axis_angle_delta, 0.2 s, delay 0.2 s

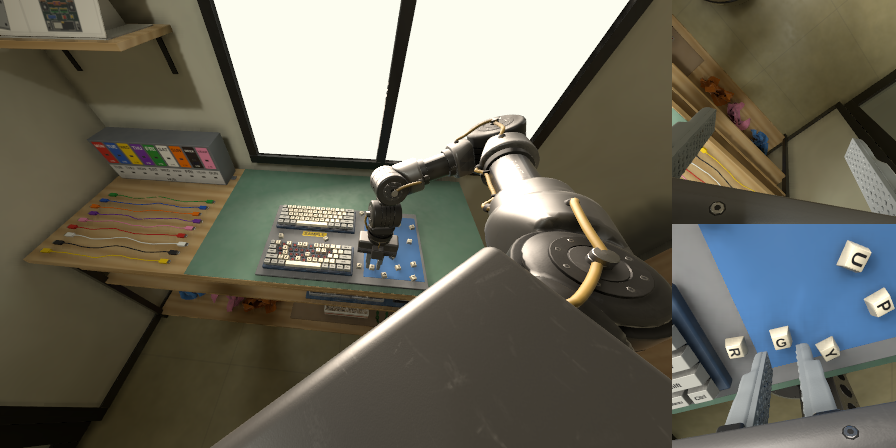R 353 -335 826, -11 10 -99, -67 -74 0, 22. L 431 449 1196, 0 0 -100, 0 100 0, 110. Head -33 50. Camera 115 -43 1457, 54 -35 -77, -54 -84 0

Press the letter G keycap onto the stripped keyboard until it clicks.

right position: 0.0 -0.1 -0.3; rotation: -0.47 0.51 0.72 0.2
left position: 0.0 0.1 -0.1; rotation: -0.54 0.43 0.72 0.1
